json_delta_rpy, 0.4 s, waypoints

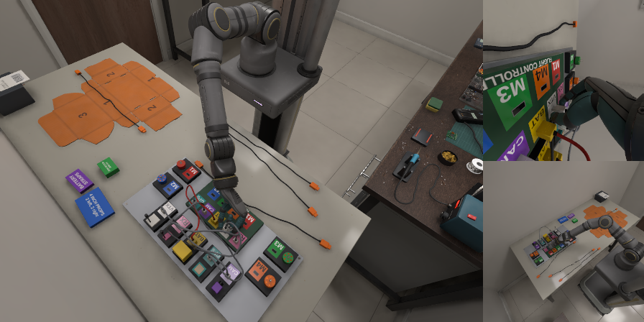R 574 344 37, 66 10 -74, -15 99 1, 11, tips 14 23 104, 12 56 105, 5 37 58. Base. Camera 748 511 696, -45 -36 -82, -67 74 5

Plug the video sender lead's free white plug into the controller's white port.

{"arm": {"position": {"x": 2.1, "y": -0.5, "z": 20.9}, "rotation": {"roll": 7.2, "pitch": 1.0, "yaw": -1.4}, "grip": 0.12, "thumb": {"thumb_x": -1.8, "thumb_y": 0.9, "thumb_z": 0.9}, "index": {"index_x": 0.1, "index_y": -0.9, "index_z": 0.0}, "middle": {"middle_x": -0.2, "middle_y": -0.1, "middle_z": 2.9}}, "base": {"forward": -0.1, "left": 0.1, "turn_left": 0.0}}
